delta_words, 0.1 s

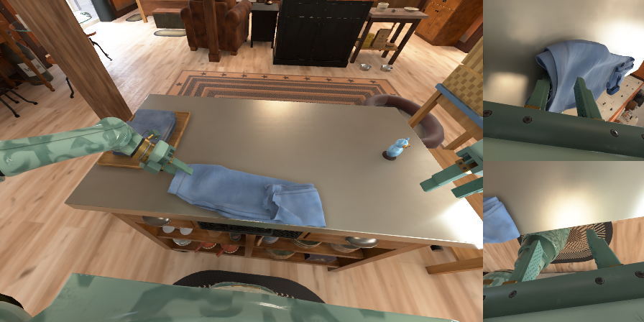R 426 321 181, -18 98 3, 98 18 -10, 66. L -181 463 317, 68 73 -7, 72 -69 -8, 34. Base. Head 6 52. Camera 1405, 0 78 62, 100 0 0

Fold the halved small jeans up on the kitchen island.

R right 0 L left 3 down 3 tipleft 2 close 8 B500500500
